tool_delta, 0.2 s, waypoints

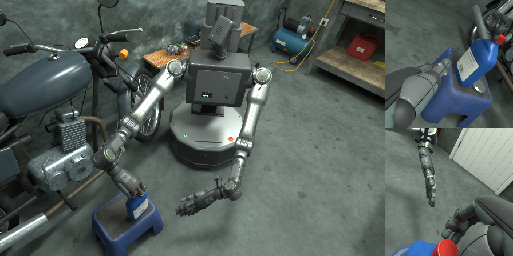R -181 1081 636, 6 99 10, 87 0 -50, 44, tips 18 25 148, 28 87 150, 8 87 149, -12 48 79, -26 47 71. L 87 1181 704, -58 49 65, 59 -29 75, 35, tips 66 -124 88, 32 -171 115, 6 -182 122, -21 -172 116, -47 -147 101. Camera 1527, 6 70 71, 100 -9 0

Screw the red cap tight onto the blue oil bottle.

R499500504500500500484t500509500i500491500m500491500l500500500 L441510461513481494499t500500500i500500500m500501501r500500500l500500500
